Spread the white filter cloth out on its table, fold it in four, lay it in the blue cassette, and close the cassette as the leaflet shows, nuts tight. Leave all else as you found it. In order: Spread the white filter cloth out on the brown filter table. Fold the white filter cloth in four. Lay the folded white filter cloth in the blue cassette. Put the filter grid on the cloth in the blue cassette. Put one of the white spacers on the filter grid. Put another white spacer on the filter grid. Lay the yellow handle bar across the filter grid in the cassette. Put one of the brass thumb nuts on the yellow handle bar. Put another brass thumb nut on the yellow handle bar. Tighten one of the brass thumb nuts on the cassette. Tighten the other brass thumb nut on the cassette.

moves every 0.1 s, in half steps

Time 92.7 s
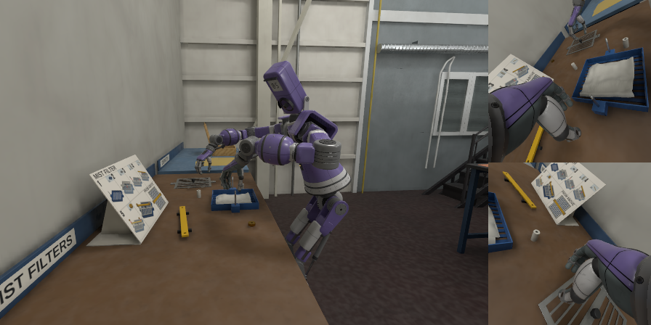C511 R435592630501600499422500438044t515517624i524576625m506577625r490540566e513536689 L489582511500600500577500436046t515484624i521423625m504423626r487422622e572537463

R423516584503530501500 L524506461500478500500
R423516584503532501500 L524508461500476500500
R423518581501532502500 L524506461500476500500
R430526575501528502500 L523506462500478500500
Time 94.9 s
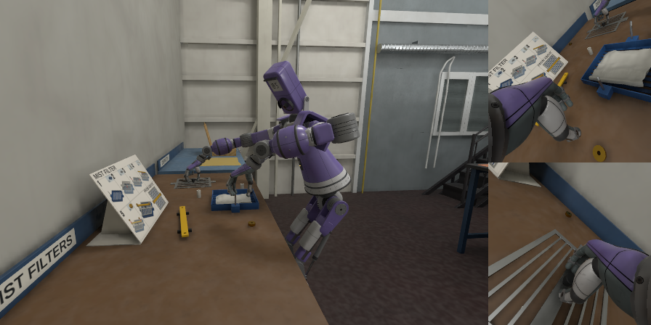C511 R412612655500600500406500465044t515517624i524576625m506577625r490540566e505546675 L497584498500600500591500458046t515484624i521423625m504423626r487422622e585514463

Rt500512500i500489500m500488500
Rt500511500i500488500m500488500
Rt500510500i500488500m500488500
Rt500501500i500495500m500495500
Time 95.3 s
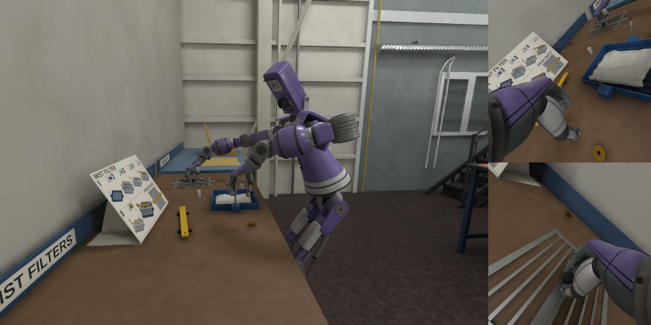C511 R412612656500600500406500465020t515528624i524563625m507563625r490540566e505546675 L497584498500600500591500458046t515484624i521423625m504423626r487422622e585514463

Rt500496500i500495500m500499500
Rt501517495i499493498m499492496r500500498
Rt503534487i497485494m499484492r500500497
Rt504538483i497484492m499482491r500500497
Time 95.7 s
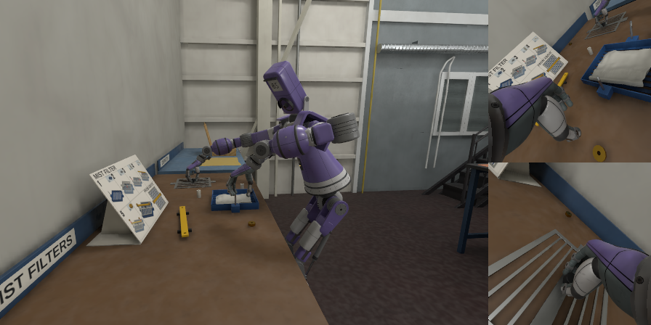C511 R412613655500600500406500465016t515530624i523559625m506562625r490540564e505546675 L497584498500600500591500458046t515484624i521423625m504423626r487422622e585514463

Rt503530488i498487494m499485493r500500497
Rt503530487i498485494m499483492r500500497
Rr500500497
Ri497487495r500500497
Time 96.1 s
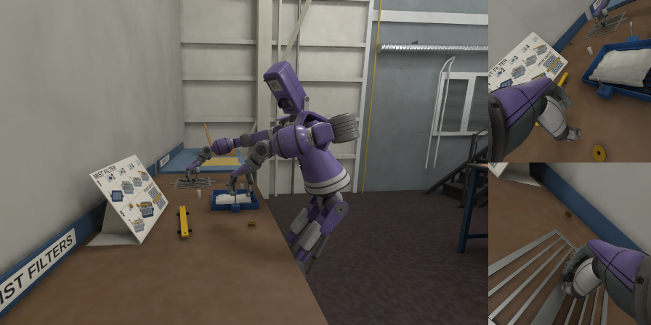C511 R412613655500600500406500465014t515531624i525558624m506562625r490540561e505546675 L497584498500600500591500458046t515484624i521423625m504423626r487422622e585514463

hold
Rr500501497
hold
hold
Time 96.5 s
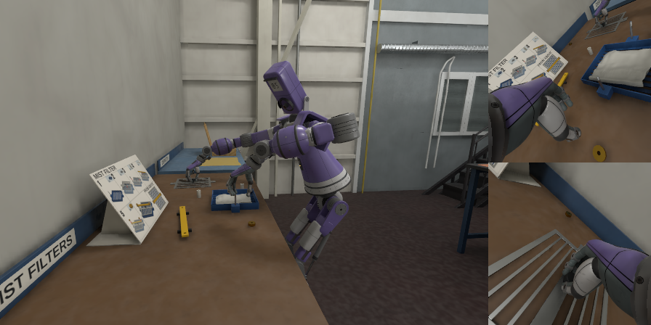C511 R412613655500600500406500465014t515531624i524558624m507562625r490541557e505546675 L497584498500600500591500458046t515484624i521423625m504423626r487422622e585514463

Rt503529488r500501499
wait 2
R502478499
R503454494500498500500
R509436475500492500500t504530488r500501499
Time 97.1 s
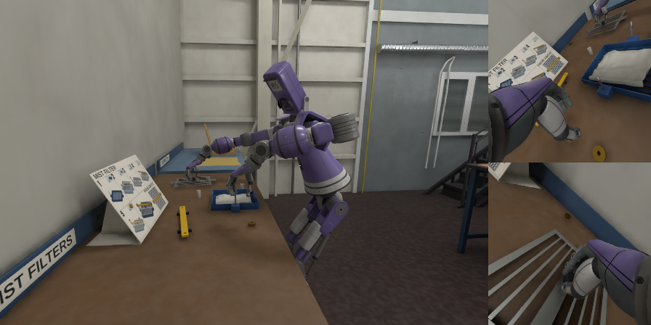C511 R413609655500600500406500465014t515531624i524558625m507562625r490542556e506544677 L497584499500600500591500458046t515484624i521423625m504423626r487422622e585514463

R519432451500482500500t504534485i496485494m498480491
R528434430500472500500t505537482i496483493m498479489
R534440420500466500500t505538481i496482492m499478488e499470510
R536440412499462498500t505537482
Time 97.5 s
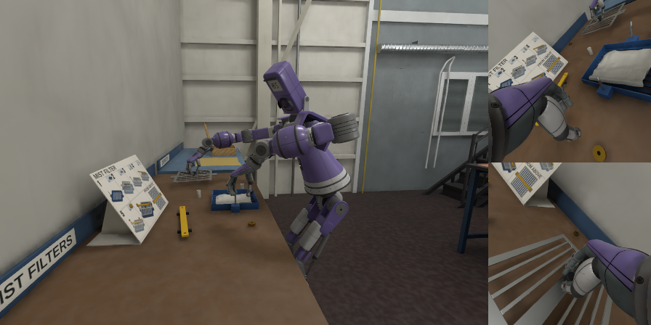C511 R418596643500600500414500449012t518533623i524558625m504561625r490543555e507539680 L497584498500600500591500458046t515484624i521423625m504423626r487422622e585514463

R537440409499462498500t502535483m501479489
R537442409499462498500t501534484i497484493
R537442409500462500500t500532485i497486494m497482491
R539442408500462500500t500530487i497488495
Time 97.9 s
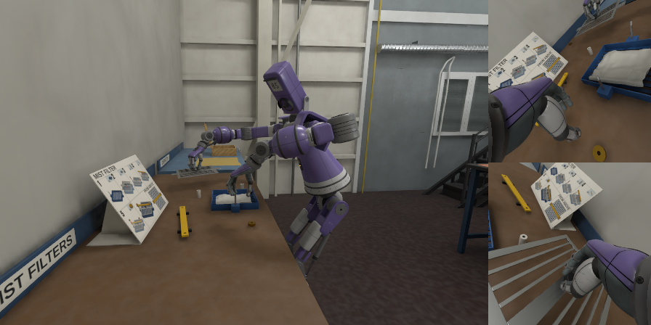C511 R425584624500600500430500428013t517532624i524556624m506562626r490543555e505535679 L497584498500600500591500458046t515484624i521423625m504423626r487422622e585514463

R542448411499462498500t500528488i497490495e482480476
R551456410499460498500t501527489i498490496e485482476
R560468414500460500500t500527489e488488482
R572484419500462500500t500530487i498489495m501481490e493498488
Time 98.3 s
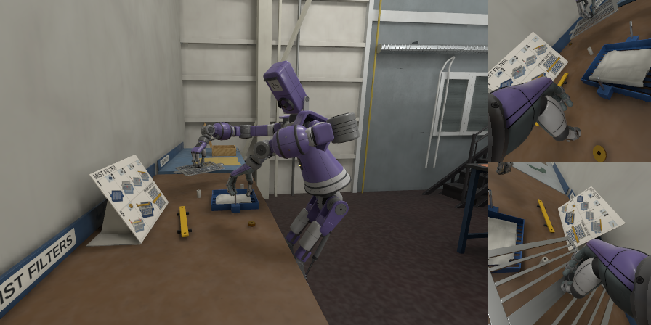C511 R435575606500600501452500412012t517532624i523557624m504562626r490543555e502532674 L497584498500600500591500458046t515484624i521423625m504423626r487422622e585514463

R581498423499462498500e494504489
R585504426499462498500
R587510430499462498500t500531486i498488495m501479489
R585508430500464500500t500532485
